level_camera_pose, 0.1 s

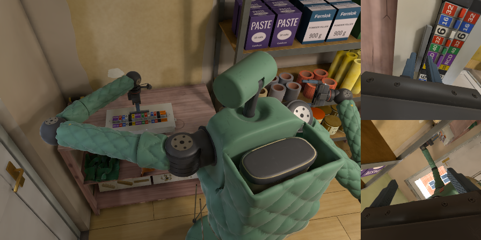R 615 867 1057, -99 -5 13, -10 92 -37, 110. L -276 1037 1144, -1 100 -1, 18 -1 -98, 22. Base. Camera 1139, -2 71 71, 100 2 0
R654717514401495513490592463110 L431759536499600499518499402022 B500500500

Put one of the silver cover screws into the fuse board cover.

L424756539499600500537500407022
